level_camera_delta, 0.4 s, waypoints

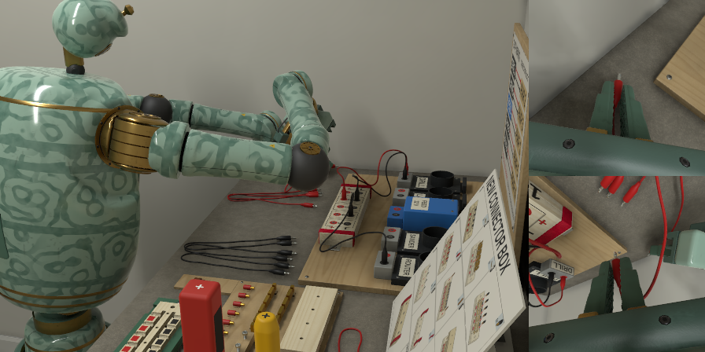R 126 501 1549, 35 82 44, -79 1 62, 10. L 152 597 1709, 79 57 20, 25 0 -97, 9. Base. Camera 625, -1 34 94, 100 3 0

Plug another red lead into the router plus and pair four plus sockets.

R499480500500500500491 L499420501500500500491 B500500500
